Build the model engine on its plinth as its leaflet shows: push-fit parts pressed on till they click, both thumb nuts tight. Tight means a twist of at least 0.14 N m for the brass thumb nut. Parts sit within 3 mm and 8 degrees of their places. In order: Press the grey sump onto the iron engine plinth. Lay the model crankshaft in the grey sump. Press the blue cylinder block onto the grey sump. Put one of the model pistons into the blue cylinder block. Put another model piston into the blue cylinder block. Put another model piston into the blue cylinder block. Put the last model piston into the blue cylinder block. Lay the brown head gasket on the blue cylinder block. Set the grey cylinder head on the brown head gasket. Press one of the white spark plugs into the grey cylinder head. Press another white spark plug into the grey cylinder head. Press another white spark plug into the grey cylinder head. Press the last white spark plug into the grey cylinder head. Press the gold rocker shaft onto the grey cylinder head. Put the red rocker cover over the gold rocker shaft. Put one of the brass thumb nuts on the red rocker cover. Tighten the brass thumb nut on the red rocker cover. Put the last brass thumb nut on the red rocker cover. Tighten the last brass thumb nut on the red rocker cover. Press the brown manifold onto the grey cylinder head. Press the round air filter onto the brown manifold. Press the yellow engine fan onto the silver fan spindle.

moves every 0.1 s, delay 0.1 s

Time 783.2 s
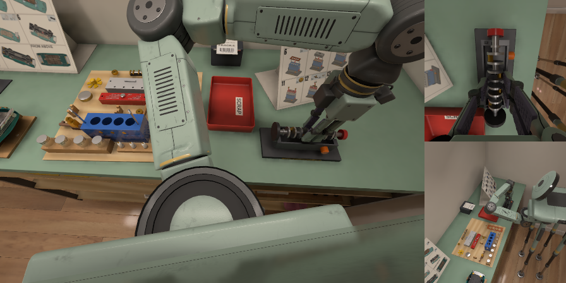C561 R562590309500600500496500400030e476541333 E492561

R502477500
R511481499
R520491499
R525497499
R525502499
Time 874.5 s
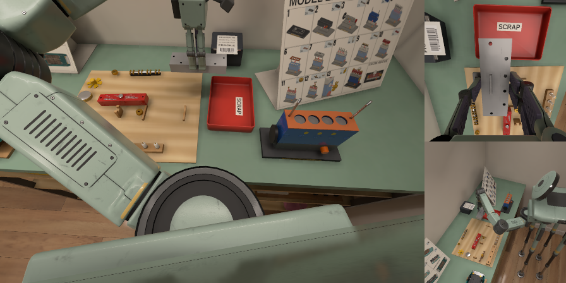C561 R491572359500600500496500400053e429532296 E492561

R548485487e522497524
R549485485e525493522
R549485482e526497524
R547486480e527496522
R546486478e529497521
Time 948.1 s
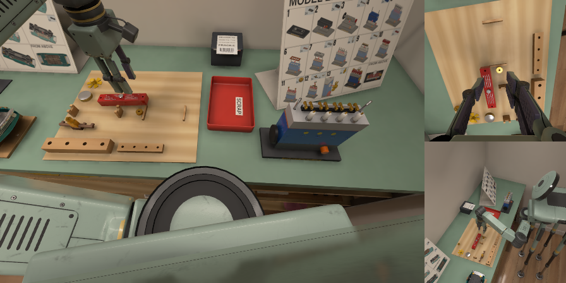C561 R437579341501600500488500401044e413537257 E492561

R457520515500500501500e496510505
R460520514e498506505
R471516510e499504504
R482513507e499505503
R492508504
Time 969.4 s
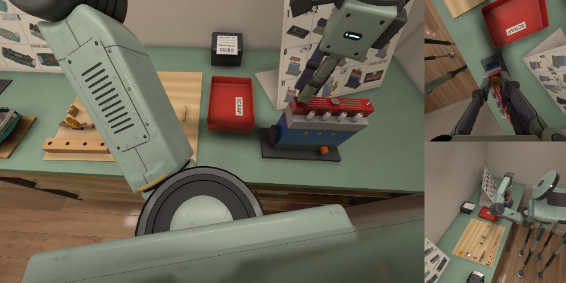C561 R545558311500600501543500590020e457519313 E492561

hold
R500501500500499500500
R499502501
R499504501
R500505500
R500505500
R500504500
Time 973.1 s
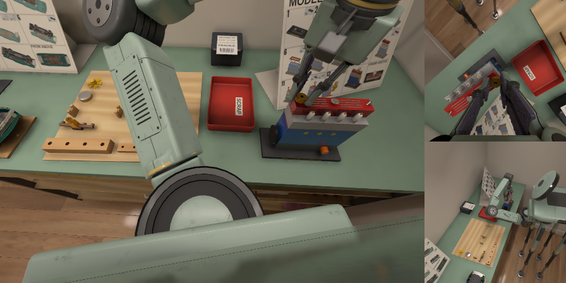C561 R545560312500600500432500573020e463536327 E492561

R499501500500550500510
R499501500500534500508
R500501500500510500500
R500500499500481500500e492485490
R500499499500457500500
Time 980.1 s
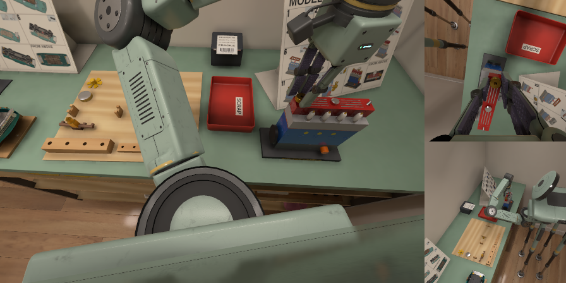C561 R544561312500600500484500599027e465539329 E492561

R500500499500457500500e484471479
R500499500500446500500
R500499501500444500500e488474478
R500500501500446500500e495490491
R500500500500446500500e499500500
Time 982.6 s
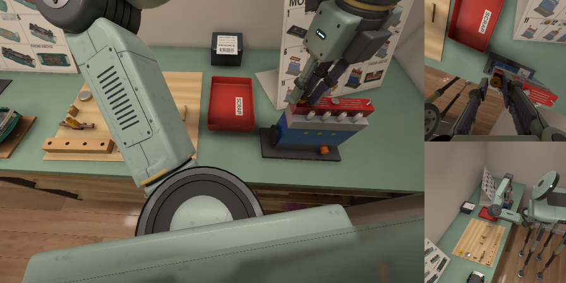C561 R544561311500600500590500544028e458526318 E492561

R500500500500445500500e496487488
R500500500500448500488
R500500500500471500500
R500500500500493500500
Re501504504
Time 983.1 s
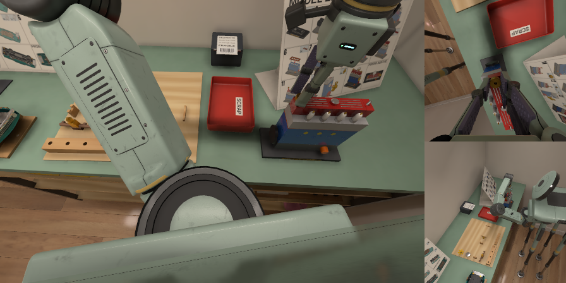C561 R544561312500600501533499594021e456518311 E492561

hold
R500501500500501500494
hold
R500501500500504500500
R500501500500523500500
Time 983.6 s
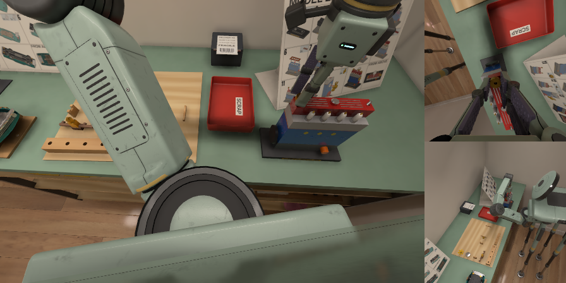C561 R544561312500600500534500594020e456519312 E492561

R500501500500544500500
R500501500500553500500e513534530
R500501499500555500500
R500501499499554500500e513526521
R500501499499554500500e506511509
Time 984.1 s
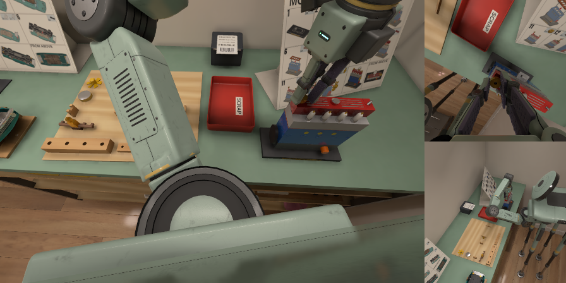C561 R544560312500600501593500537020e461532324 E492561

R500501499500555500500e503507505
R500501499500555500500e502503502
R500500499499554500500e500499499
R500500499499554500500e500500500
R500500499500554500500e501501501
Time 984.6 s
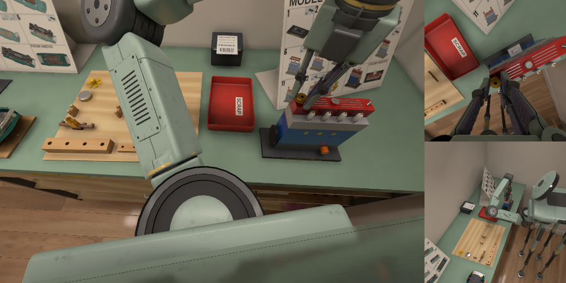C561 R544561312500600500580500439020e463535326 E492561

R500500499500555500500e500499500
R500500499500555500500e499498498
R500500499500554500500e500500500
R500500499500555500500e501500500
R500500499500554500500e499497498
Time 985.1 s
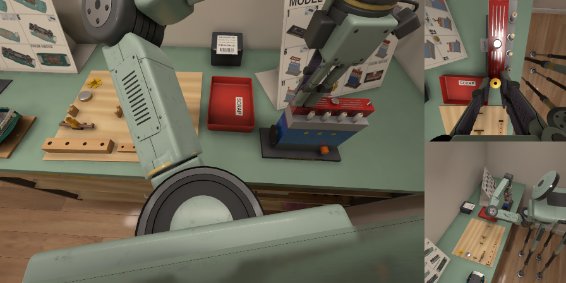C561 R545561312500600500489500401020e463536326 E492561

R500500499500555500500e501501501
R500500499500555501500e502501502
R499500499500554501500e500498499
R499500499500555500500e500500500
R499500499500554500500e501501501
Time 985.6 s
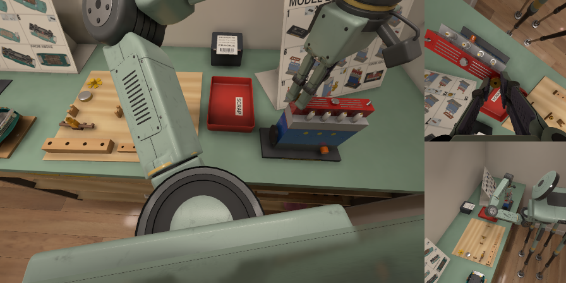C561 R545561312500600500409500459020e463536327 E492561

R500500499500554500500e500499499
R500500499500555501500e499497498
R499500500500555501500e500500500
R499500500500554500500e500500500
R500500500500554500500e499497498
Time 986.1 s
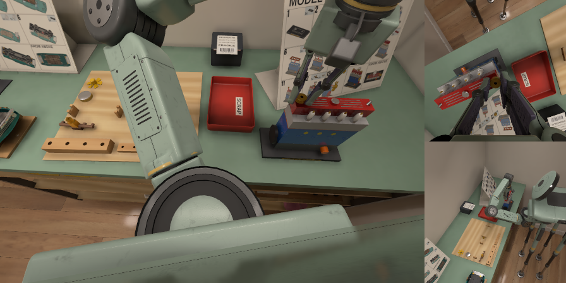C561 R544561312500600500417500556020e463536327 E492561

R500500500500554501500e503504503
R500500500500550501510e508512509
R500500500500534500508e506510507
R500500500500511500500
R500500500500481500500
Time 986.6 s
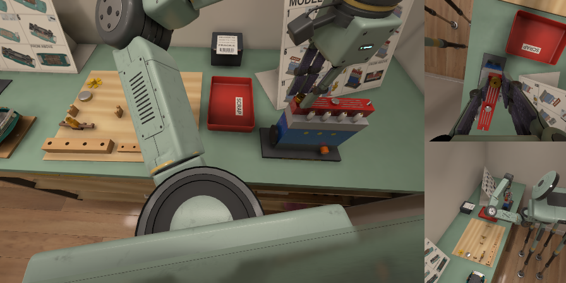C561 R545561312500600500483500599028e465539329 E492561

R500500500500457500500e484473480
R499500499500446500500
R500500500500445500500e488475479
R500500500500445500500e495489490
R500499500500446499500e497495495
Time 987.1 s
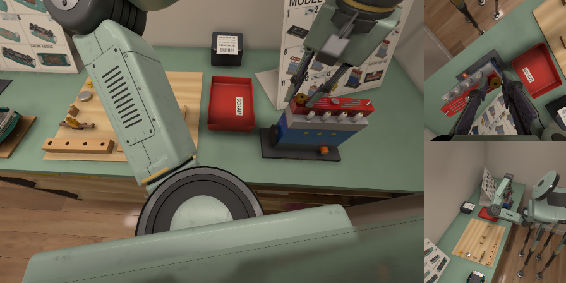C561 R545561312499600500415499553028e459527320 E492561

R500499500500445499500e498497497
R500500500500445500500e500500500
R500501500500446500500e501503502
R500500500500445500500e501503503
R500500500500446500500e500500500
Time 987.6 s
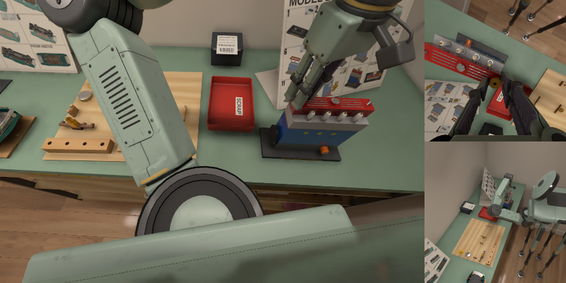C561 R544561311500600500411500454028e458526319 E492561

R500500500500446500500e499498498
R500500500500446500500e499500499
R500500500500446500500e500502501
R500500500500445500500e500502502
R500500500500445500500e499498499
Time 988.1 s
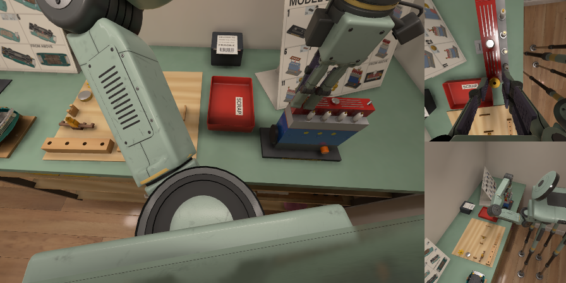C561 R544561311500600500484500401028e458526319 E492561

R500500500500445500500e499499499
R500500500500445500500e500502501
R500500500500445500500e501502502
R500500500500445500500e501502502
R500500500500444500500e500497498
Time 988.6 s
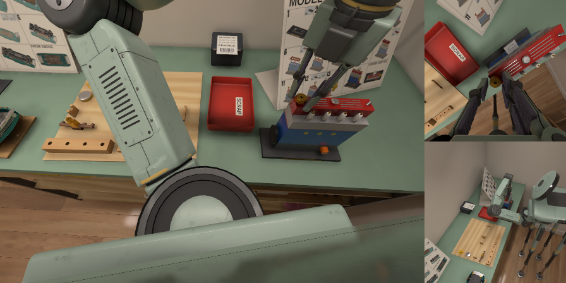C561 R544561311500600500583500444028e458526319 E492561

R500500500500444500500e499497497
R500500500500446500500e501499499
R500500500500445500500e502502502
R500500500500445500500e500498499
R500500500500445500500e498493494
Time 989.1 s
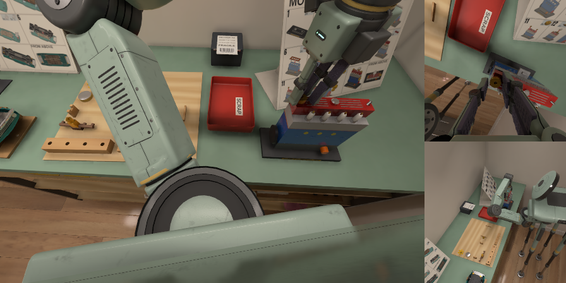C561 R544561312500600500594500535028e458526319 E492561

R500500500500446500500e496487488
R500500500500450500488
R500500500500470500500
R500500500
R500501500499501500500
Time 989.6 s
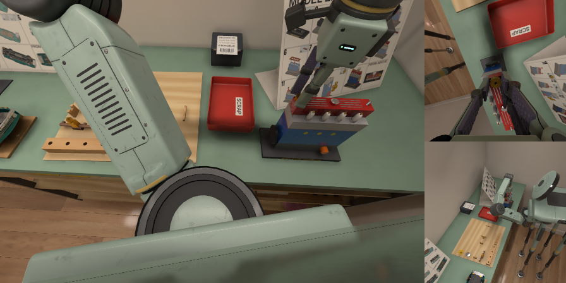C561 R544561312500600501532499595021e456518311 E492561

Re501504504
R500500500500501500500
R500500500500500500494
hold
hold
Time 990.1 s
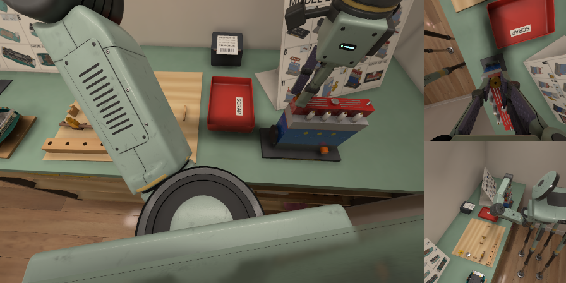C561 R545561312500600500533500594020e456519312 E492561

R500500500500523500500
R500500500500546500500e509529528
R500500500500553500500
R500500500500554500500e515535529
R500500500500554500500e512527521
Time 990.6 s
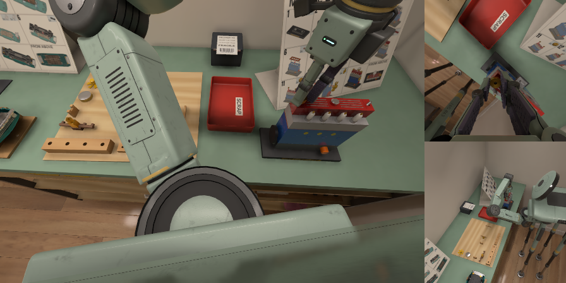C561 R544561312500600501584500555020e459529321 E492561

R500500500499553500500e505510507
R500500499499554500500e502505503
R500500499500553500500e501503502
R500500499500554500500e499498499
R500500499500555500500e500500500
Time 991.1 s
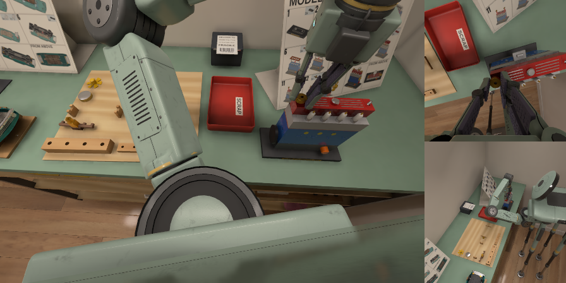C561 R544561312500600500590500457020e463536327 E492561

R500500499500555500500e501501501
R500500499500555500500e500499499
R500500499500554500500e499497498
R500500499499554500500e500500500
R500500499499554500500e501499500
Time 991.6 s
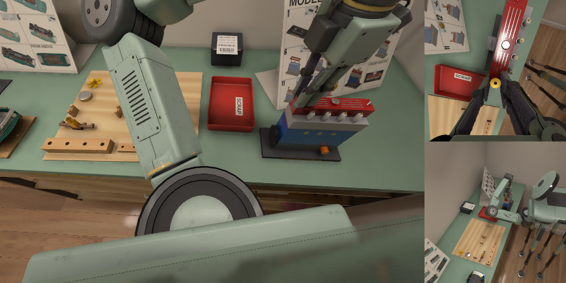C561 R544561312500600500520500402020e463536326 E492561

R500500499500554500500e500497498
R500500499500553500500e502501501
R500500499500554500500e502503502
R500500499500555500500e500498499
R500500499500555500500e500499499
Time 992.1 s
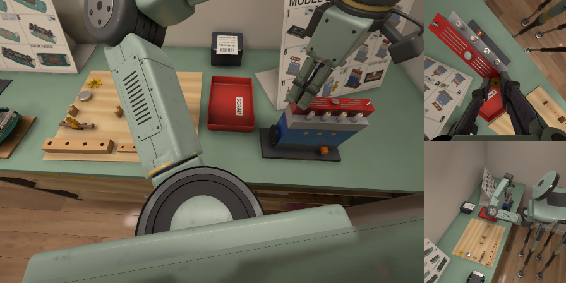C561 R545561312500600500420500440020e463536327 E492561

R499500499500554500500e501500500
R499500499500554500500e500500500
R499500499500554500500e499497498
R500500499500553501500e500499500
R500500499500555501500e501499500
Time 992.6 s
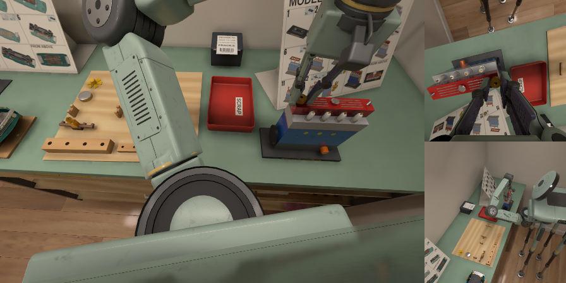C561 R545561312500600500407500538020e463536327 E492561

R499500499500554500500e498497498
R499500500500555500500e502505503
R499500500500550500510e509513509
R500500500500534500508e507510507
R500500500500511500500
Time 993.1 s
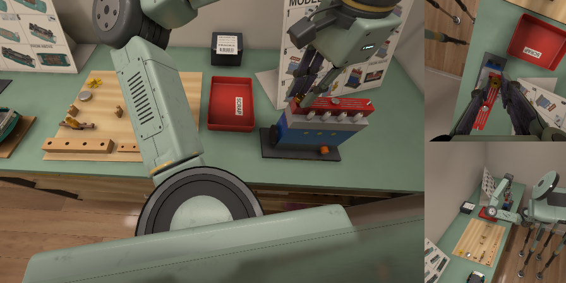C561 R544561312500600500479500598024e464538328 E492561

R500500499500482501500
R500500500500460500500e486474481
R500500500500450500500
R500500500500449500500
R500500500500450500500e492483485
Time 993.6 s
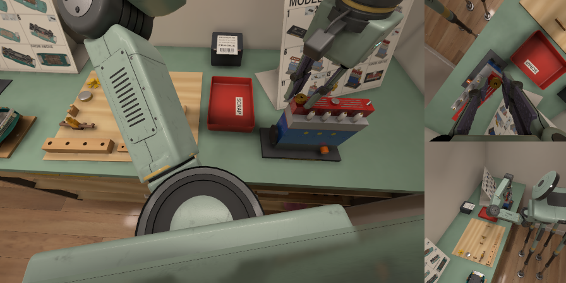C561 R545561311499600500431499573028e460530322 E492561

R500499500500450499500e497496496
R500500500500450499500e500503502
R500500500500449500500e500501501
R500500500500450500500e501501501
R500500500500448500500e501503503
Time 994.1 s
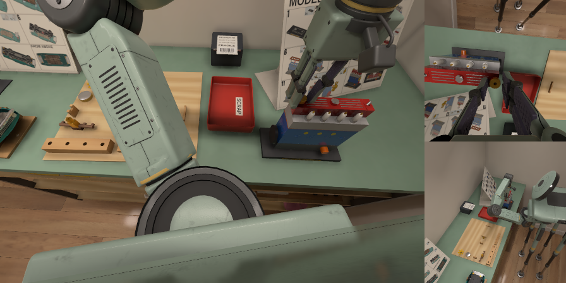C561 R544561311500600500400500496028e458526319 E492561

R500500500500449500500e500501500
R500500500500450500500e500500499
R500500500500449500500e499500499
R500500500500450500500e499500500
R500500500500450500500e500501501
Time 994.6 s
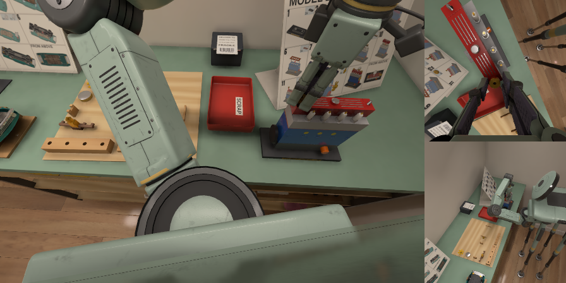C561 R544561311500600500447500415028e458526319 E492561

R500500500500450500500e500500500
R500500500500449500500e500501501
R500500500500450500500e499499499
R500500500500449500500e500499499
R500500500500450500500e500499499
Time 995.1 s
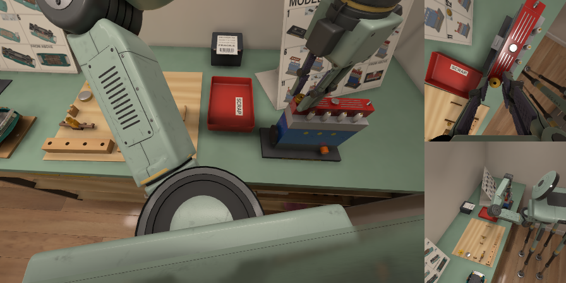C561 R544561311500600500540500408028e458526319 E492561

R500500500500449500500e500500500
R500500500500449500500e501501501
R500500500500450500500e500500500
R500500500500453500484e501500500
R500500500500472500500e501502502
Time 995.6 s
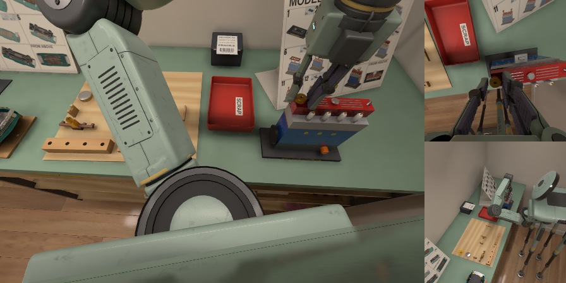C561 R544561312500600500599500489028e458526319 E492561

R500500500500493500500
hold
hold
R500501500500501500500
hold
